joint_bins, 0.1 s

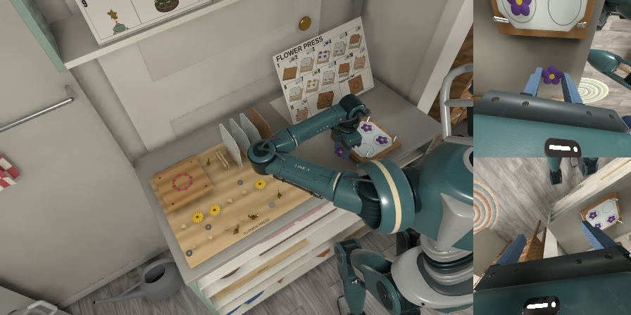R joints 156 51 -111 117 -41 102 -117, 287 -205 321, 0 0 -100, 0 100 0, 110. L joints 82 52 -76 130 -89 99 -2, 340 175 82, 0 0 -100, -98 -19 0, 40. Torso joints 341. Base. Camera -301 538 980, 62 0 -79, -15 -98 -12

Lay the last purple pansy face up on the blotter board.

128 128 128 127 128 129 128 255 133 108 125 117 129 129 136 87 126 128 128 128
